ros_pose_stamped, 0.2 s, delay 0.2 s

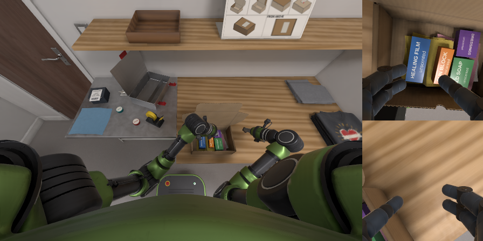R 387 -422 136, 37 -21 -91, -50 -87 0, 53, tips 0 -35 145, 12 35 146, -12 35 147. L 375 -147 124, 12 -6 -99, 5 -100 7, 43, tips 0 31 146, 12 -30 147, -12 -30 147. Base. Head 0 60. Camera 99 -2 802, 50 0 -87, 0 -100 0
right_pose: {position: {x: 0.3872, y: -0.4220, z: 0.1361}, orientation: {x: 0.943, y: -0.252, z: 0.210, w: 0.055}}
right_gripper: {position: 0.0530}
right_thumb: {thumb_x: 0.0000, thumb_y: -0.0354, thumb_z: 0.1454}
right_index: {index_x: 0.0115, index_y: 0.0346, index_z: 0.1464}
right_middle: {middle_x: -0.0115, middle_y: 0.0346, middle_z: 0.1467}
left_pose: {position: {x: 0.3749, y: -0.1467, z: 0.1240}, orientation: {x: 0.997, y: 0.026, z: 0.059, w: 0.031}}
left_gripper: {position: 0.0432}
left_thumb: {thumb_x: 0.0000, thumb_y: 0.0306, thumb_z: 0.1455}
left_index: {index_x: 0.0115, index_y: -0.0296, index_z: 0.1468}
left_middle: {middle_x: -0.0115, middle_y: -0.0298, middle_z: 0.1468}
base: {forward: 0.0000, left: 0.0000, turn_left: 0.000}
head: {pan: 0.001, tilt: 1.048}

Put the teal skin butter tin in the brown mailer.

right_pose: {position: {x: 0.3873, y: -0.4218, z: 0.1363}, orientation: {x: 0.943, y: -0.252, z: 0.210, w: 0.055}}
right_gripper: {position: 0.0537}
right_thumb: {thumb_x: 0.0000, thumb_y: -0.0353, thumb_z: 0.1453}
right_index: {index_x: 0.0115, index_y: 0.0348, index_z: 0.1464}
right_middle: {middle_x: -0.0115, middle_y: 0.0347, middle_z: 0.1466}
left_pose: {position: {x: 0.3781, y: -0.0522, z: 0.1305}, orientation: {x: 0.994, y: 0.068, z: 0.090, w: 0.008}}
left_gripper: {position: 0.0478}
left_thumb: {thumb_x: 0.0000, thumb_y: 0.0330, thumb_z: 0.1455}
left_index: {index_x: 0.0115, index_y: -0.0315, index_z: 0.1469}
left_middle: {middle_x: -0.0115, middle_y: -0.0314, middle_z: 0.1468}
head: {pan: -0.001, tilt: 1.048}
